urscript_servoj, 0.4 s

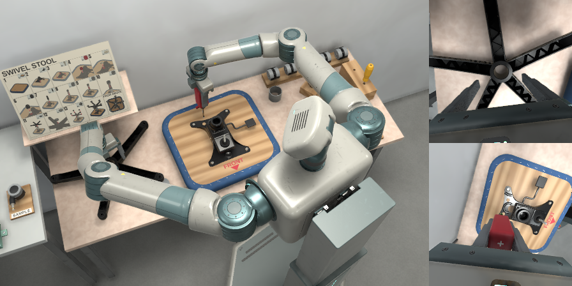R joints 82 15 -90 79 -98 85 -22, 670 -25 221, 1 1 -100, -100 6 -1, 42. L joints 84 38 -118 60 103 -60 20, 713 419 90, 0 0 -100, 1 -100 0, 122. Torso joints 757. Base. Camera -286 512 1784, 42 -26 -87, -58 -82 -4
servoj([1.4265, 0.2604, -1.5795, 1.3828, -1.7074, 1.4844, -0.3864]) # right
rq_move(172) # right
servoj([1.4600, 0.6719, -2.0671, 1.0438, 1.7957, -1.0389, 0.3413]) # left
rq_move(12) # left
set_torso([0.757])
set_base([0.000, 0.000, 0.0000])

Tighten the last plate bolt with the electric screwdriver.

servoj([1.4163, 0.4710, -1.5818, 1.5644, -1.7112, 1.4782, -0.4135]) # right
rq_move(192) # right
servoj([1.4578, 0.6718, -2.0662, 1.0406, 1.7969, -1.0382, 0.3380]) # left
set_base([0.000, 0.000, 0.0005])
